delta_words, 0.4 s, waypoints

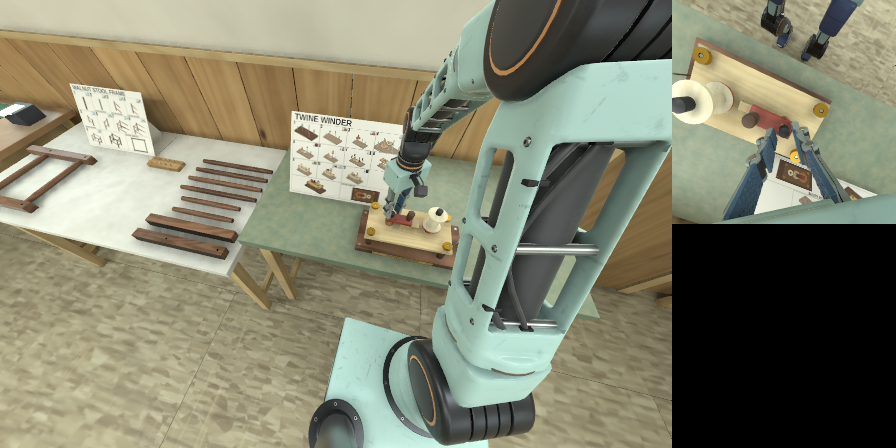R 177 543 431, 0 100 0, -90 0 -44, 28. Base. Camera 692, 0 82 57, 100 0 0

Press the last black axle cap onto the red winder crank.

R up 73 B500500500
